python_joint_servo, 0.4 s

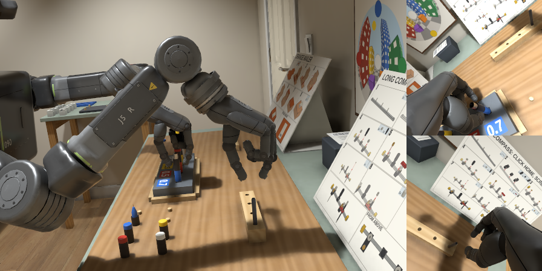R joints 72 35 -25 75 41 -93 11, 643 -344 139, 0 0 -100, 100 0 0, 9, tips 15 30 124, 15 64 126, 7 43 74, -9 40 66, -21 39 60. L joints 97 4 -84 94 54 -95 86, 496 -89 94, 0 0 -100, -100 0 0, 13, tips 15 -27 124, 15 -66 126, 7 -44 68, -10 -40 62, -22 -40 56. Torso joints 231. Base. Camera 581 -996 371, -2 97 -24, 100 0 -10
right.servo_j([1.264, 0.610, -0.442, 1.317, 0.724, -1.620, 0.197])
right.gripper.move(0.009)
right.move_thumb(0.015, 0.030, 0.124)
right.move_index(0.015, 0.064, 0.126)
right.move_middle(0.007, 0.043, 0.074)
right.move_ring(-0.009, 0.040, 0.066)
right.move_little(-0.021, 0.039, 0.060)
left.servo_j([1.690, 0.075, -1.459, 1.635, 0.946, -1.654, 1.493])
left.gripper.move(0.013)
left.move_thumb(0.015, -0.027, 0.124)
left.move_index(0.015, -0.066, 0.126)
left.move_middle(0.007, -0.044, 0.068)
left.move_ring(-0.010, -0.040, 0.062)
left.move_little(-0.022, -0.040, 0.056)
torso.move(0.231)
base.move(0.000, 0.000, 0.000)

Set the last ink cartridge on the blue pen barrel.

right.servo_j([1.251, 0.609, -0.442, 1.325, 0.721, -1.613, 0.203])
right.move_index(0.015, 0.064, 0.125)
right.move_middle(0.006, 0.043, 0.074)
left.servo_j([1.704, 0.075, -1.444, 1.633, 0.960, -1.666, 1.484])
left.move_middle(0.006, -0.044, 0.071)
left.move_ring(-0.010, -0.039, 0.065)
left.move_little(-0.021, -0.039, 0.060)
